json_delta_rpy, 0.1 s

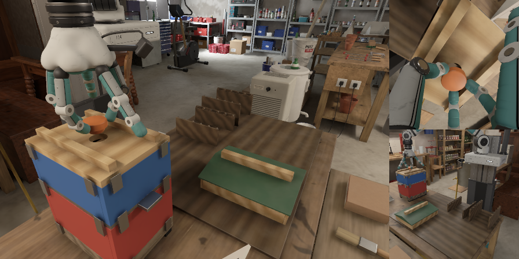R 492 -478 291, 1 0 -100, -40 -92 0, 38, tips 0 -27 146, 106 -34 135, 16 21 146, -17 22 146, -108 -35 134. Base. Camera 815 -729 467, -40 79 -47, 89 45 1

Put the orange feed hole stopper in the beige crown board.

{"arm": {"position": {"x": 0.1, "y": 0.3, "z": -3.9}, "rotation": {"roll": 0.1, "pitch": -0.2, "yaw": 0.0}, "grip": 0.15}}
